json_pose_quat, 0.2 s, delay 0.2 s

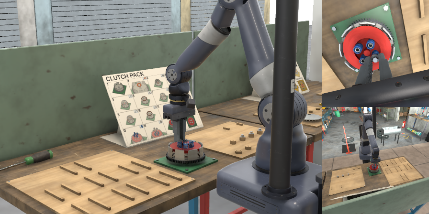R 421 90 953, 0 0 -100, -8 100 0, 16. Base. Camera -756 1048 1422, 78 -58 -23, -60 -80 -2
{"arm": {"position": [0.421, 0.090, 0.953], "rotation": [0.000, 0.042, -0.999, 0.002], "gripper": 0.016}, "base": [0.000, 0.000, 0.000]}

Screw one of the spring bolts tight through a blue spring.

{"arm": {"position": [0.420, 0.090, 0.953], "rotation": [0.000, 0.457, -0.889, 0.002]}}
